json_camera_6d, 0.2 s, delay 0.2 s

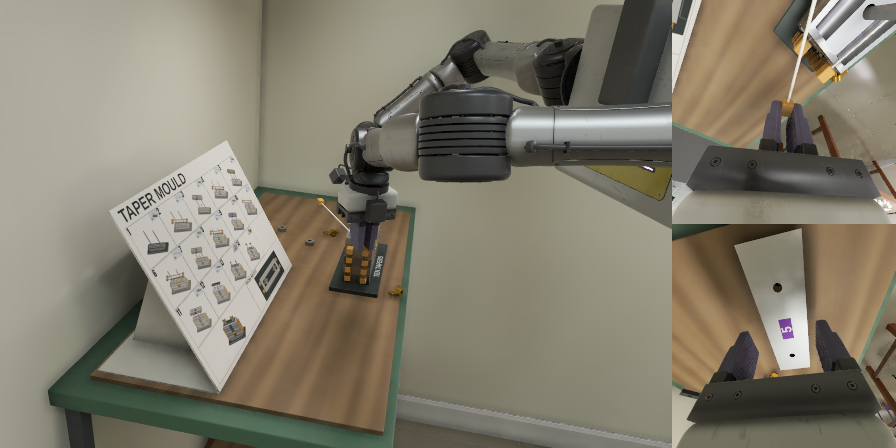R 73 -65 1426, -8 92 38, 98 14 -13, 72. L 49 31 965, -9 91 40, 93 -7 37, 11. Base. Camera 542, 8 -92 -38
{"right": {"position": [0.073, -0.065, 1.426], "rotation": [0.172, -0.363, 0.916, 0.982, 0.138, -0.130], "gripper": 0.072}, "left": {"position": [0.049, 0.031, 0.965], "rotation": [-0.369, -0.398, 0.840, 0.925, -0.074, 0.372], "gripper": 0.011}, "base": [0.000, 0.000, 0.000]}

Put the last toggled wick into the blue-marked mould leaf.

{"right": {"position": [0.073, -0.066, 1.426], "rotation": [0.172, -0.363, 0.916, 0.982, 0.138, -0.130], "gripper": 0.072}, "left": {"position": [0.029, 0.009, 1.007], "rotation": [0.064, -0.393, 0.917, 0.995, 0.099, -0.026], "gripper": 0.000}, "base": [0.000, 0.000, 0.000]}
